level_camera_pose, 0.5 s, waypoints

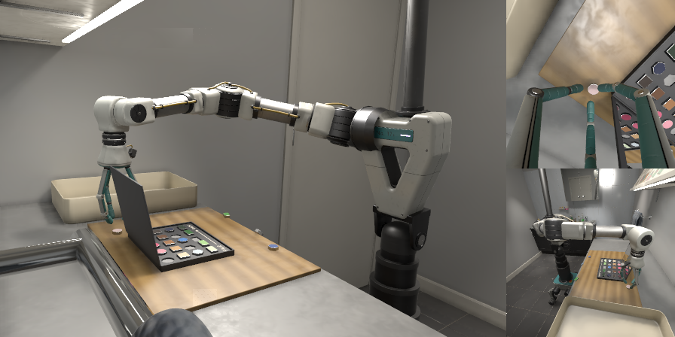R -364 334 983, 0 100 0, 69 0 -72, 32, tips 0 -23 199, 19 11 199, -19 11 199. Base. Camera 1228, 1 18 98, 100 -4 0
R409583496500600500569500428032t500500500i500500500m500500500 B500500500

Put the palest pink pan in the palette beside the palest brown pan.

R410585495500600500569500428032t500500501i500500501m500500501
